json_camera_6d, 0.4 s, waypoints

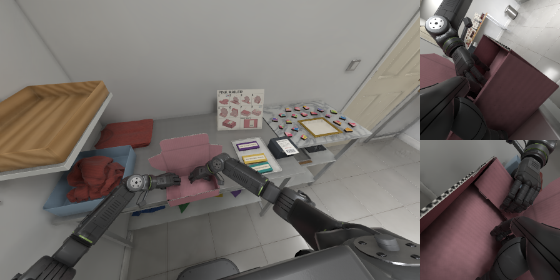R -49 214 735, -2 60 80, -100 5 -6, 81, tips 11 -6 104, 17 88 104, 3 88 104, -11 86 102, -24 84 88. L -187 227 697, 10 45 89, -95 31 -5, 46, tips 13 -12 104, 18 -70 105, 4 -70 105, -10 -67 102, -23 -68 92. Base. Camera 1522, 0 -71 -70
{"right": {"position": [-0.049, 0.214, 0.735], "rotation": [0.071, 0.799, -0.597, -0.997, 0.048, -0.056], "gripper": 0.081, "thumb": [0.011, -0.006, 0.104], "index": [0.017, 0.088, 0.104], "middle": [0.003, 0.088, 0.104], "ring": [-0.011, 0.086, 0.102], "little": [-0.024, 0.084, 0.088]}, "left": {"position": [-0.187, 0.227, 0.697], "rotation": [0.300, 0.839, -0.454, -0.948, 0.314, -0.047], "gripper": 0.046, "thumb": [0.013, -0.012, 0.104], "index": [0.018, -0.070, 0.105], "middle": [0.004, -0.070, 0.105], "ring": [-0.010, -0.067, 0.102], "little": [-0.023, -0.068, 0.092]}, "base": [0.000, 0.000, 0.000]}

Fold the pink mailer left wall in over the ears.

{"right": {"position": [-0.048, 0.222, 0.742], "rotation": [0.075, 0.794, -0.603, -0.997, 0.054, -0.053], "gripper": 0.066, "thumb": [0.013, 0.010, 0.107], "index": [0.018, 0.086, 0.105], "middle": [0.004, 0.081, 0.106], "ring": [-0.011, 0.086, 0.102], "little": [-0.024, 0.085, 0.087]}, "left": {"position": [-0.192, 0.232, 0.706], "rotation": [0.251, 0.846, -0.470, -0.968, 0.204, -0.149], "gripper": 0.023, "thumb": [0.013, -0.028, 0.101], "index": [0.018, -0.060, 0.104], "middle": [0.004, -0.064, 0.104], "ring": [-0.010, -0.061, 0.102], "little": [-0.023, -0.063, 0.092]}, "base": [0.000, 0.000, 0.000]}
